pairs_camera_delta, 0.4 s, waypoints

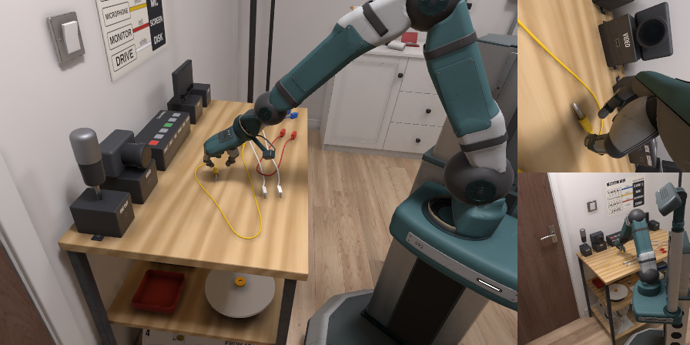R -105 -25 901, -11 48 87, -99 6 -16, 17, tips 15 25 124, 15 70 126, 6 44 74. Base. Camera 525, 5 -83 -55

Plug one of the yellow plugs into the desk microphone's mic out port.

position x=-16 y=+18 z=+24 rotation rx=+0.4 ry=-0.1 rz=+0.2 grip=-1 thumb thumb_x=+1 thumb_y=-1 thumb_z=+0 index index_x=+0 index_y=+0 index_z=+0 middle middle_x=+0 middle_y=+0 middle_z=+0 | base forward=+0 left=+0 turn_left=+0.0
